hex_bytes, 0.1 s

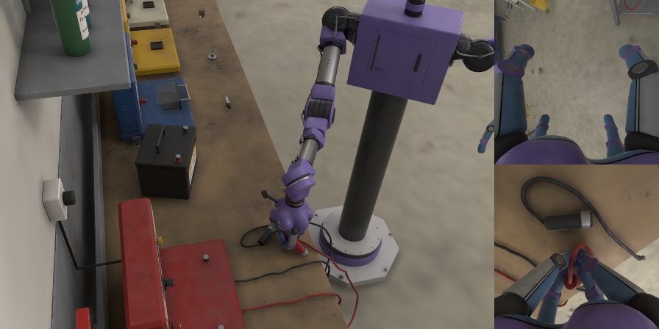R 164 1328 998, -6 100 -8, 99 7 12, 0, tips 0 -7 181, 9 4 183, -4 8 182, -14 -1 176. L 833 970 1070, -2 81 -59, -95 18 27, 195, tips 0 110 179, 110 0 179, 0 -110 179, -110 0 179. Camera 1355, 2 70 71, 100 -3 0

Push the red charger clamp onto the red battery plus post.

8037F680D7FC7FD7D2E2A80070C80C91A80080D80090180D74C800826800800800800800800000800800800800800800800800800800800800
